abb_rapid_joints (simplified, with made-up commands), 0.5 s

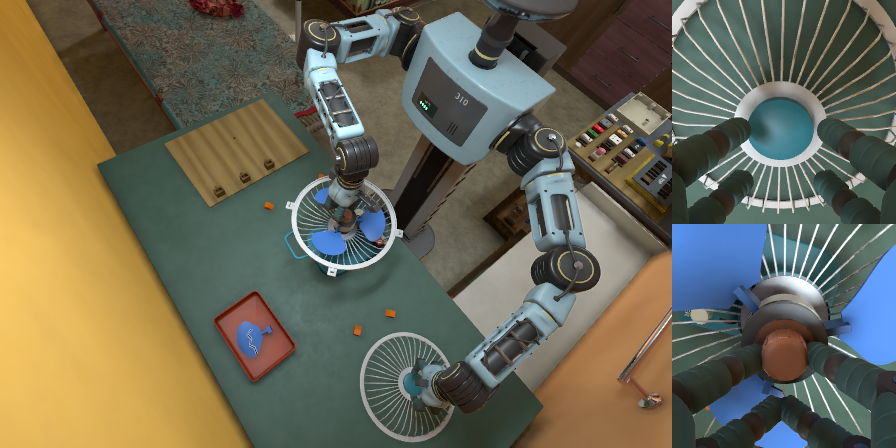R joints 99 8 -94 82 99 -89 64, 459 40 243, 1 0 -100, 99 16 1, 19, tips 18 -17 129, 19 18 131, -19 3 129, -19 -7 129. L joints 82 58 -96 57 94 -76 -137, 533 493 103, 0 0 -100, 72 70 0, 38, tips 19 27 131, 19 -27 131, -19 -27 131, -19 27 131. Torso joints 716. Base. Camera 776 299 971, -34 -28 -89, -79 60 11
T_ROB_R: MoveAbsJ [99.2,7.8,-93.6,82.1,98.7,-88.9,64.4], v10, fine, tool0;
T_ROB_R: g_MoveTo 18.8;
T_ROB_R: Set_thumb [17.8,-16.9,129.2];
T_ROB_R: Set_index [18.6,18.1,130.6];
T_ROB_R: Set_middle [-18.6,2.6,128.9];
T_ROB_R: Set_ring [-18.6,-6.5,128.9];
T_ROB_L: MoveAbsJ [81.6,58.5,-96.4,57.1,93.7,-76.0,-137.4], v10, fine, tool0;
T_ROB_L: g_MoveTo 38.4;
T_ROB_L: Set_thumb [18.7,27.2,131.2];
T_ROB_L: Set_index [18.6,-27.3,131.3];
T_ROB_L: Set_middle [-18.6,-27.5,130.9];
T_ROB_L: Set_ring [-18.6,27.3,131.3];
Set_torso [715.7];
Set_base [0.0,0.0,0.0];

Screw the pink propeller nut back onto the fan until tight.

T_ROB_R: MoveAbsJ [99.4,8.5,-93.7,83.8,99.5,-88.6,88.0], v20, fine, tool0;
T_ROB_R: g_MoveTo 4.2;
T_ROB_R: Set_thumb [18.5,12.6,112.6];
T_ROB_R: Set_index [18.6,-26.6,97.2];
T_ROB_R: Set_middle [-18.6,-34.8,94.2];
T_ROB_R: Set_ring [-18.6,30.9,96.1];
T_ROB_L: MoveAbsJ [81.7,58.5,-96.4,57.3,93.6,-76.0,-137.2], v10, fine, tool0;
T_ROB_L: Set_thumb [18.8,27.6,131.5];
T_ROB_L: Set_index [18.6,-27.6,131.6];
T_ROB_L: Set_middle [-18.6,-28.1,131.3];
T_ROB_L: Set_ring [-18.6,28.1,131.3];
Set_base [-0.1,0.1,0.0];
